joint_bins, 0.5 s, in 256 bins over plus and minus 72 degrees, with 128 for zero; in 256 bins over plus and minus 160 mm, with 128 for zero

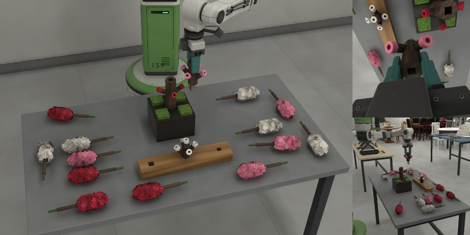R joints -72 82 83 108 -84 -99 40, 733 131 1054, 1 1 -100, -96 -27 -1, 35. Torso joints 478. Base. Camera 2179 43 2005, -77 2 -63, 1 100 1

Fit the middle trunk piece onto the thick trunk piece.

131 129 128 156 122 126 97 73 126 128 128 128
